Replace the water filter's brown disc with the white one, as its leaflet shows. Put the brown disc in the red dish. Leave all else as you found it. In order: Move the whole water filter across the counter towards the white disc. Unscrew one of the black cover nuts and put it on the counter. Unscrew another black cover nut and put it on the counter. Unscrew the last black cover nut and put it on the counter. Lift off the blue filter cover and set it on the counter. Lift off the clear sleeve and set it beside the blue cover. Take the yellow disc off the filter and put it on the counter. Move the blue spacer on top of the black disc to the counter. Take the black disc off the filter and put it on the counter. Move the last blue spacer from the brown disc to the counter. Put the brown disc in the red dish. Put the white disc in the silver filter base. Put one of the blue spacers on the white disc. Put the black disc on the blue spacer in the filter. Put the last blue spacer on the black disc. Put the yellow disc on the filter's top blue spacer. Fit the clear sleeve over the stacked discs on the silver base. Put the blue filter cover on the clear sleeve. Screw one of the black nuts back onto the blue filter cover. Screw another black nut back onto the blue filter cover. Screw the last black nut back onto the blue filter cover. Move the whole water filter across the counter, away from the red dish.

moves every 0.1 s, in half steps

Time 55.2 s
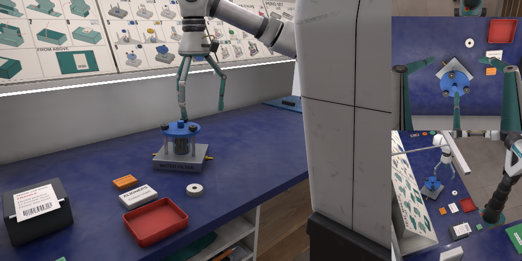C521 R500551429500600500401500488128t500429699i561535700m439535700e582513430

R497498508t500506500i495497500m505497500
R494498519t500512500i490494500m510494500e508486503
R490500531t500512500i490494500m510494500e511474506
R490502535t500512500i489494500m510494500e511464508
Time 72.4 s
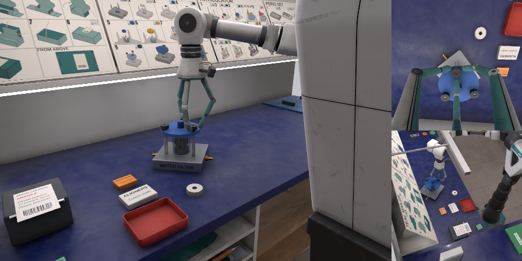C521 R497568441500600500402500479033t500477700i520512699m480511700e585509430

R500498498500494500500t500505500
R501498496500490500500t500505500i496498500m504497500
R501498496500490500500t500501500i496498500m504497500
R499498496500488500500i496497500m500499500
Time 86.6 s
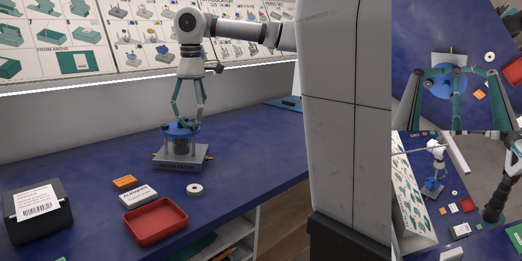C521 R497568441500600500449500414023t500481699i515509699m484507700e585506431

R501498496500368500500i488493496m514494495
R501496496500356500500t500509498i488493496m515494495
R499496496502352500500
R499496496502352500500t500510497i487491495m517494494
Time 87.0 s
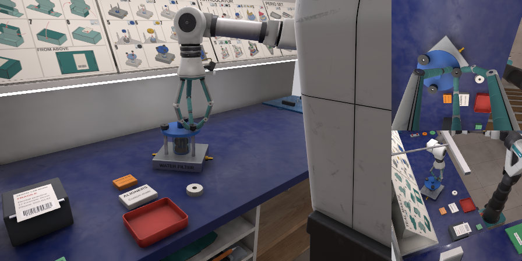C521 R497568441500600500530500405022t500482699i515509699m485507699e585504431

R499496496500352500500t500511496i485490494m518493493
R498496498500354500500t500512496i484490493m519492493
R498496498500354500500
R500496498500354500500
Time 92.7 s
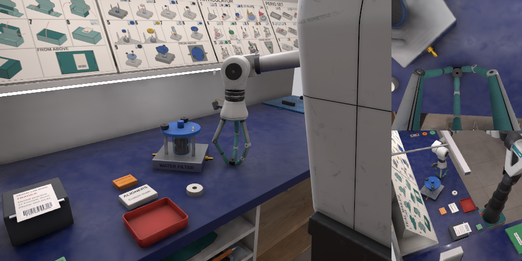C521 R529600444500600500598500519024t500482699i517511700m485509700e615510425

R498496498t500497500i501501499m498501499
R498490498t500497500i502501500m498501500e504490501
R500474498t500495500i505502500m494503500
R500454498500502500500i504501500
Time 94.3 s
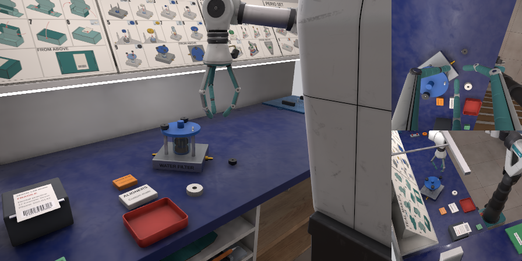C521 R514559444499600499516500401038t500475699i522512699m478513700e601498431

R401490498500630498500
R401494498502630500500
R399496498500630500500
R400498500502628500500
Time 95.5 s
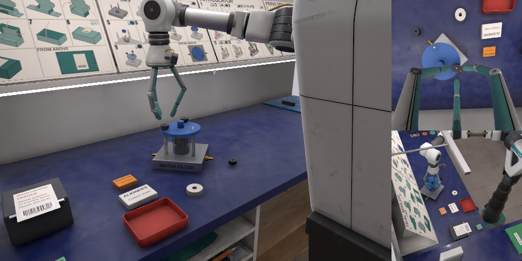C521 R475560445500600500400500492038t500475699i522512699m478513700e562500429

R500498498500500500500
hold
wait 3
R499496496
hold
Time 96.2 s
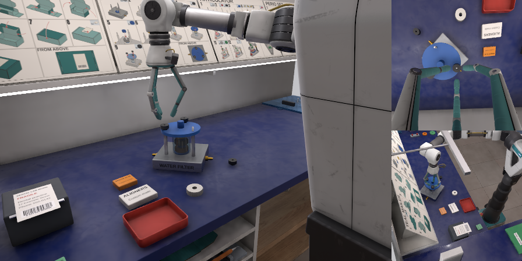C521 R475560445500600500400500492038t500475699i522512699m478513700e562500429

R499496494
hold
hold
hold
R500518498t500501501i499500501m501499500
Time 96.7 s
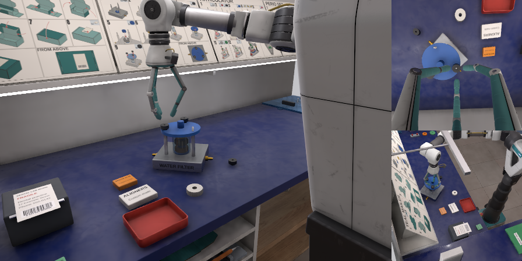C521 R475559445500600500400500492038t500475699i522512699m478513700e562500429

R500536498t500503499i495498499m506496498
R501548496t500501500i499500500m501499499
R498544498
R501528496m498501501
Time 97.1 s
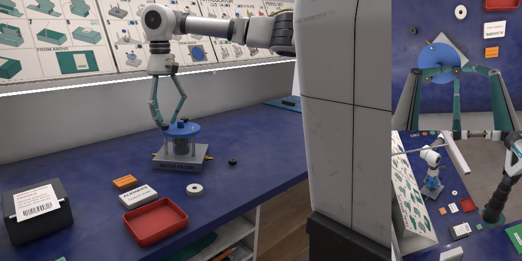C521 R475566445500600500400500492033t500477699i520512699m480511699e563503429

hold
R501500496
hold
hold
Rt500502500i499499500m502499500
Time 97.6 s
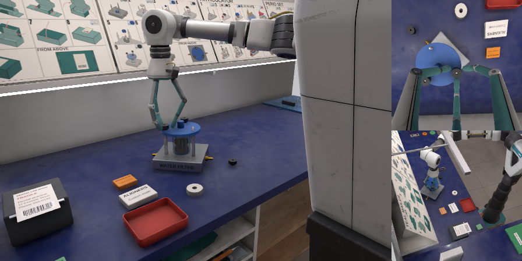C521 R475568445500600500400500492034t500476699i520512699m480512699e563504429

Rt500504500i497498500m504498500
Rt500504500m504498500
Rt500504500i497498500m504498500
Rt500504500i497498500m501500500
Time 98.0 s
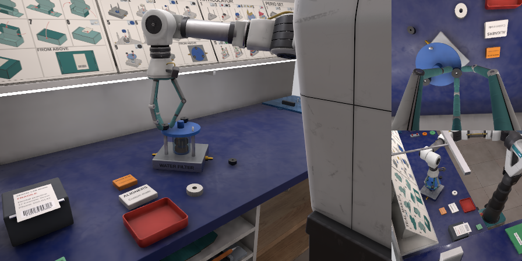C521 R475568445500600500400500492027t500481699i517510699m483510700e563504429

Rt500504501i497498501
R499498496t500499500i497498500
Rt500501500i499499500m502498500
Rt500507497i493496497m509494497
Rt500513496i488493495m514492495
R501498496500492500500t500514495i486492494m516491494
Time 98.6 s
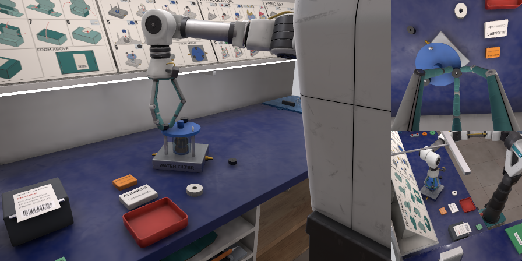C521 R475568445500600500400500492022t500483699i514508699m484510699e563504429

R499498496500452500500
R499496496500406500500m515490494
R498496498502372500500i487490495
R498496498502360500500i488490495m516491494
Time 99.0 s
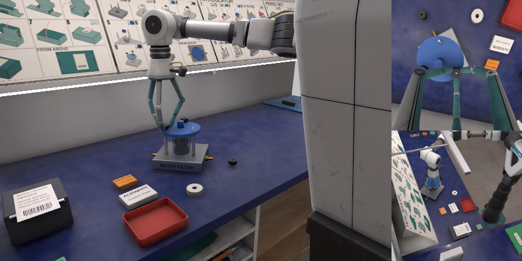C521 R475569445500600500413500451021t500483699i513509699m484509699e563503429

R498496498500356500500
R498496498500356500500t500514496i487489495m516491494
R499496496500356500500m517491494
R499496496500356500500i486489494
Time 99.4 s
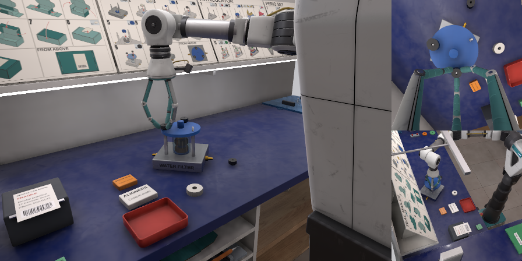C521 R475568445500600500480500402021t500483699i514509699m485509699e563502429

R499496496500356500500
R499496496500356500500
R499496496500356500500
R499496496500354500500
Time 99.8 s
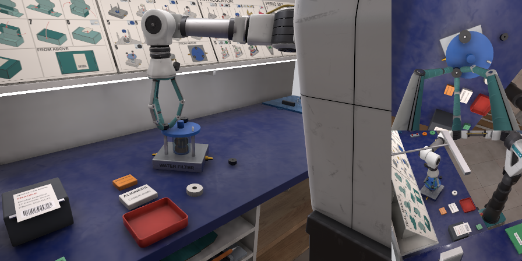C521 R475568445500600500561500421021t500483699i514508699m485509699e563500430

R499496496500354500500
R499496496500356502500i485489494m515490494
R499496494500356502500
R499496494500356500500
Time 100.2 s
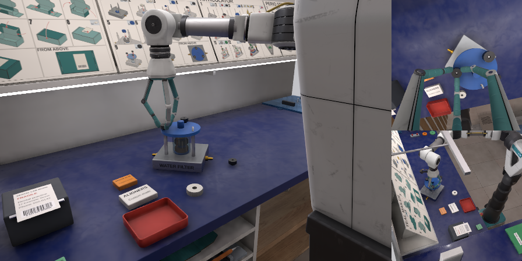C521 R475568445500600500600500495021t500483699i514509699m485510699e563499430

R499496494500356500500
R499496494500356500500
R499496494500356500500
R501496494500356500500i485487494m515488494
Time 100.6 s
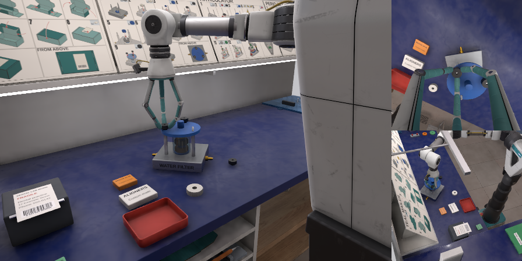C521 R475568445500600500569500572021t500484699i514509699m485510699e563498430

R501496494500356500500
R501496496500354500500
R501496496500354500500
R501496496500356500500
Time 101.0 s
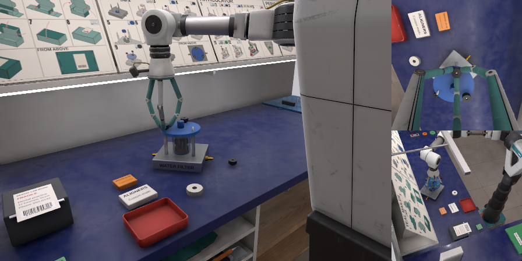C521 R475568445500600500490500599021t500483699i514509699m484509699e563497430

R501496496500356500500
R501498496500364500500
R501498496500404500500
R501498496500450498500
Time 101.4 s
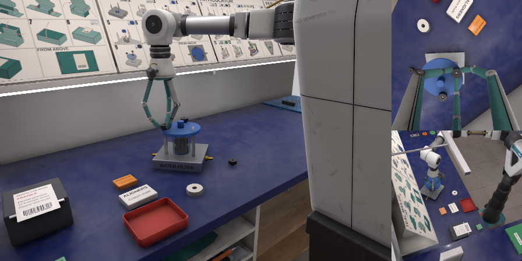C521 R475568445499600500422500563021t500483699i514509699m484509699e564496430

Ri487487494
hold
R501496496500500500500t500512497i490488495m514491495
Rt500509497i492491496m510493496
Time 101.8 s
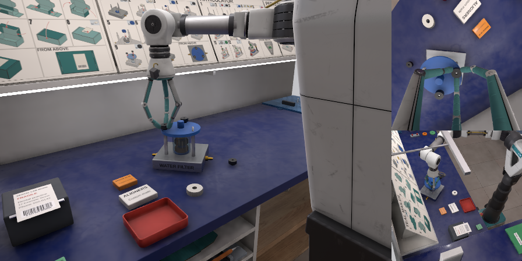C521 R475568445500600500418500557021t500483699i514508699m484509699e563496430

R501498496500502500500t500503499i497497499m503498499
R501498496500508500500t500499500i500501500m499500500
R501498496500522500500t500499500i501501500m499500500
R501498496500540500500t500498500i502500500m499500500
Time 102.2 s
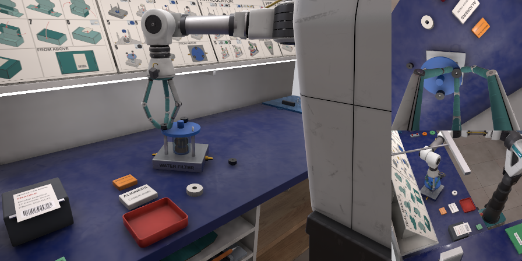C521 R475568445500600500421500561025t500482699i515510699m482510700e563496430

R500498498500578500500t500498500i502501500m499500500
R498496498500614500500t500496500i503502500m497502500
R498496498500638500500i503502500m497502500
R499498496500648500500i503501500m498501500
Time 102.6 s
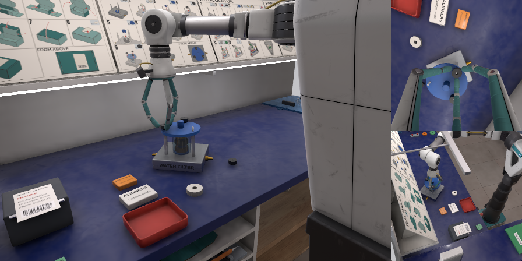C521 R475568445500600500467500594032t500478699i518511699m480512700e563497430

R501498496500650500500t500499500
R501498496500650500500t500499500
R500496498500650500500i501500500
R501498496500648500500
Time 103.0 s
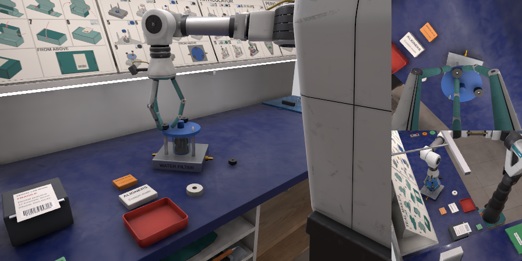C521 R475568445500600499553501585034t500476699i520512699m479512700e564498430

R498498498500650498500
R501498496500650498500
R498496498502650498500
R501496496502650500500
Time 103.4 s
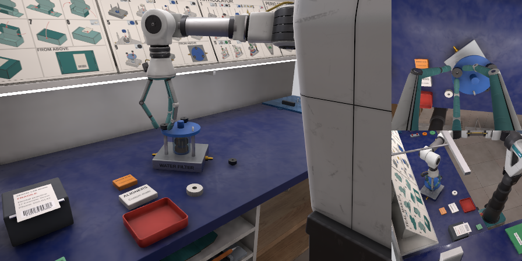C521 R475568445500600500599500512035t500476699i521512699m479512700e563499430

R501496496502648500500
R501498496500650500500
R498498498500650500500
R498498498500650500500
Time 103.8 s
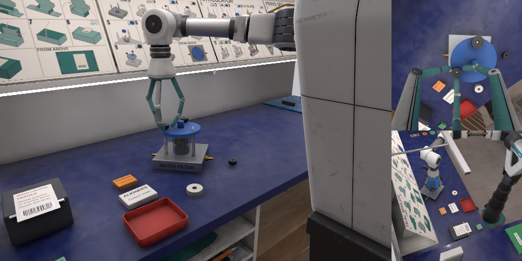C521 R475568445500600500571500430035t500476699i521512699m479512700e563500430

R499498496500648500500
R501498496500648500500
R499498496500650500500
R498496498500650500500
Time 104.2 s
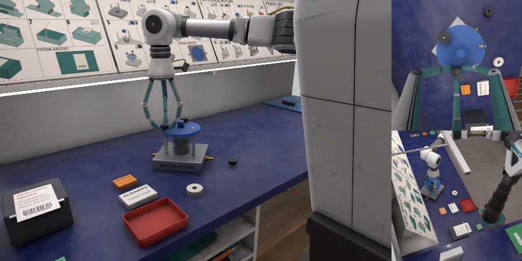C521 R475568445500600500491500400035t500476699i521512699m479512700e563501430

R501498496500650500500
R501498496500650500500
R501498496500650500500
R498498498500642500500
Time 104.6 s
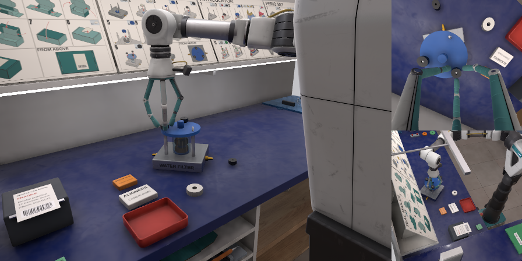C521 R475568445500600500417500445035t500476699i521512699m479512700e563503429

R498496498500600500500
R498496498500552500500
R501496496
R501498496
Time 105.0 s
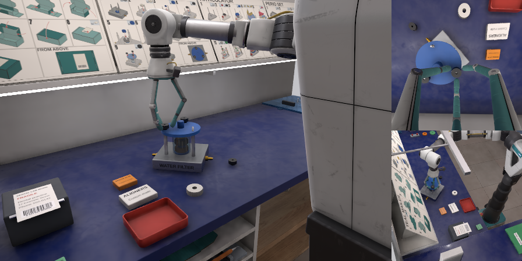C521 R475568445500600500401500486035t500476699i521512699m479512700e563504429

hold
Rt500502500i498499500m503499500
R501498496500496500500t500505500i496498500m505497500
R501498496500494500500i496498500
R500498498500490500500t500505500i496498500m505497500
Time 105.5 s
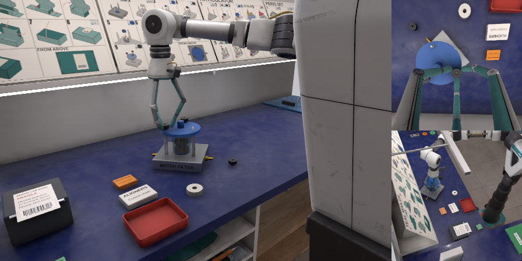C521 R475568445500600500401500485027t500480699i517510699m482510700e563504429

R498498498500490500500t500505500i496498500m501500499
R498496498500488500500t500500501i496498500
R499496496500480500500t500503499i496498499m505497498
R499498496500440500500t500508497i491494497m512493497
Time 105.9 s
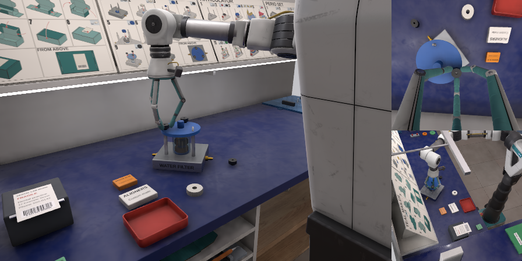C521 R475568445500600500403500477024t500481700i515509700m483510699e563504429

R501498496500398500500t500511496i489493495m514492496
R500496498500366500500
R500496498500354500500i490492496
R498496498502350500500i491492496m512493496
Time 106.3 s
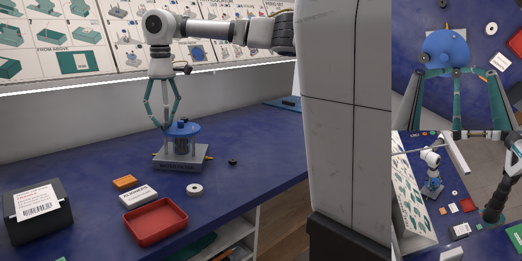C521 R475568445500600499439500421022t500483699i514509699m485509699e563502429

R499496496502350500500t500511496i489491495m513491495
R499496496502350500500t500513496i487490495m515490495
R499496496500350500500t500514495i484489493m516489494
R499496496500350500500m516490494
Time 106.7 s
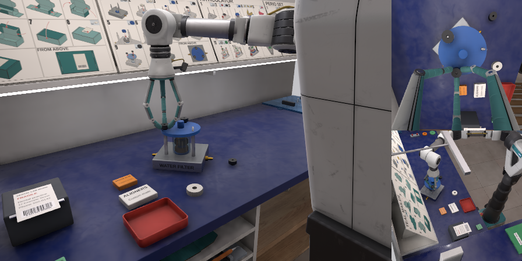C521 R475568445500600500524500403021t500483699i514509699m486509699e563501430

R499496496500350500500
R499496496500350500500
R499496496500350500500
R499496496500350500500
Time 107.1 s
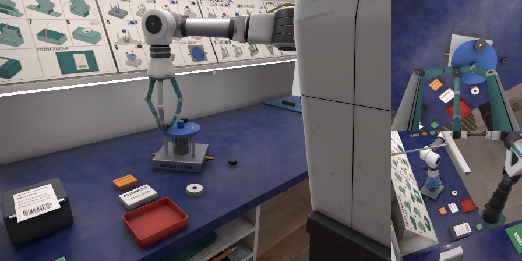C521 R475568445500600500585500448021t500483699i514509699m486509699e563499430

R499496496500350500500
R499496496500350500500i485488493m515488494
R499496494500350502500
R499496494500350502500
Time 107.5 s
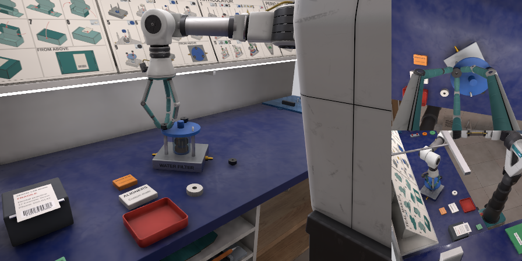C521 R475568445501600500590500544021t500483699i514509699m486509699e563498430

R499496494500350502500
R499496494500350500500
R499496494500350500500
R499496494500350500500
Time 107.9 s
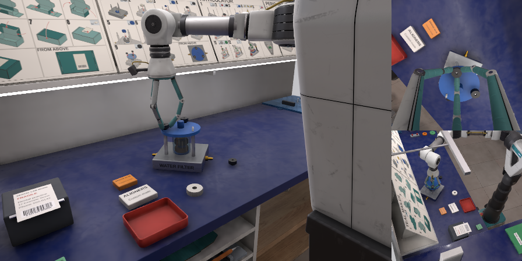C521 R475568445500600500522500598021t500483699i514509699m486509699e563497430

R499496494500350500500
R499496494500350500500
R501496494500358500500i486486494
R501496494500400500500
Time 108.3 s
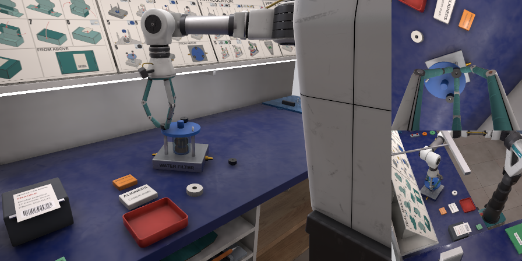C521 R475568445500600500439500579021t500483699i514509699m485509699e563496430

R501496496500448500500
hold
hold
hold
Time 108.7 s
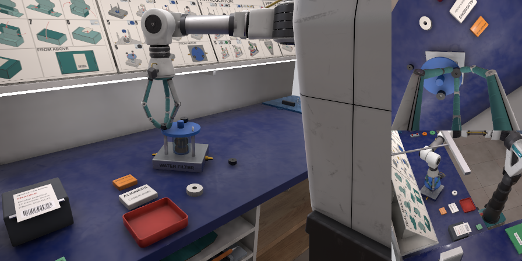C521 R475568445500600500422500563021t500483699i514508699m485508699e563496430

R501496496500504500500t500510497i490490495m512491496
R501496494500508500500t500503499i496497499m504497499
R501496494500522500500t500499500i501500500m499500500
R501498496498540500500t500499500i501501500m499500500
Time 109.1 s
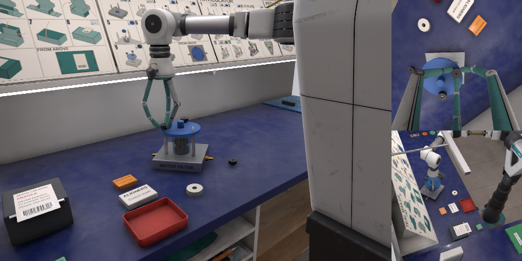C521 R475568445500600500427500569024t500481699i515509699m483510700e563496430

R501498496498578500500t500498500i502501500m499500500
R501498496500612500500t500498500i502501500m498500500
R501498496500636500500t500496500i503502500m497500499
R500498498500644500500t500498500
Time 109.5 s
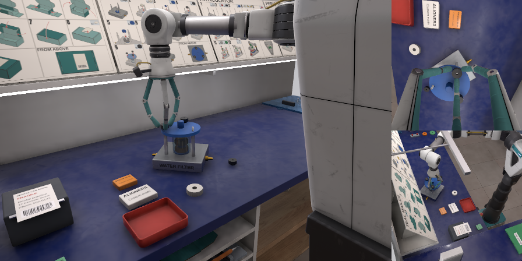C521 R475568445500600500484500599030t500478699i518511699m481511699e563497430

R500498498500648500500i503501500m498501500
R500498498500648500500t500499500i502501500
R499496496500648500500
R501496496500648500500
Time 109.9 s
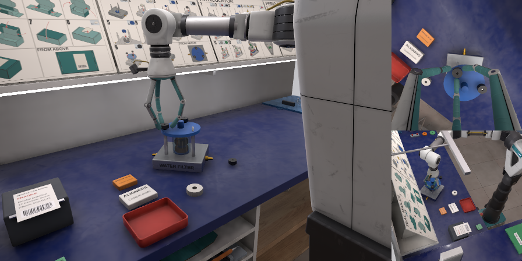C521 R475568445500600500566501575034t500477699i520512699m479512700e564498430

R500498498500648498500i501500500
R500498498500648498500
R498498498500648498500
R499498496502648500500
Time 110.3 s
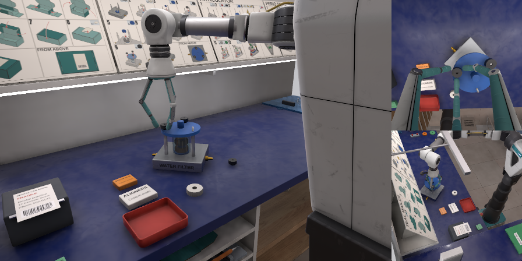C521 R475568445500600499600500497035t500477699i521512699m479512700e563499430

R501498496502648500500
R501498496502646500500
R500496498500646500500
R498496498500648500500
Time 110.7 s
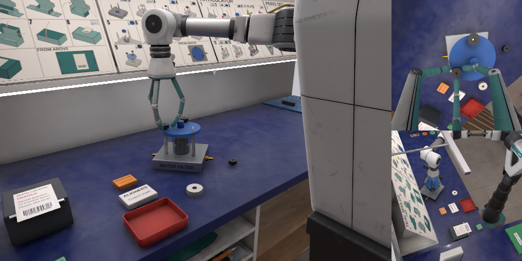C521 R475568445500600500562500421035t500477699i521512699m479512700e564500430

R499498496500648500500
R499498496500648500500
R501498496500648500500
R500496498500648500500
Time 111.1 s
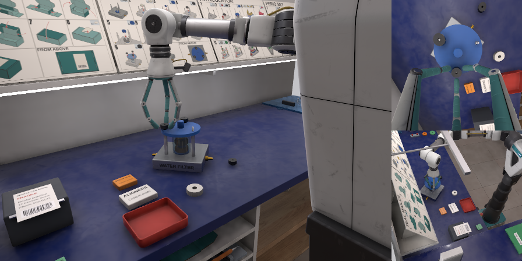C521 R475568445500600500478500402035t500477699i521512699m479512700e563501429

R501498496500648500500
R499498496500648500500
R499498496500648500500
R498498498500640500500e498502500
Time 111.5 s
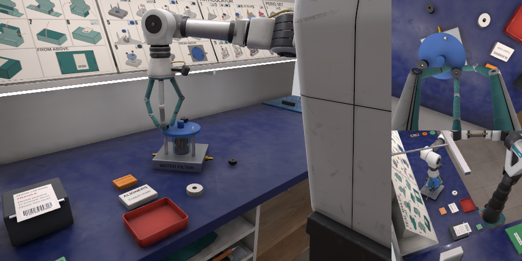C521 R475568445500600500416500445035t500477699i521512699m479512700e563503429

R500496498500598500500
R500496498500550500500
hold
hold
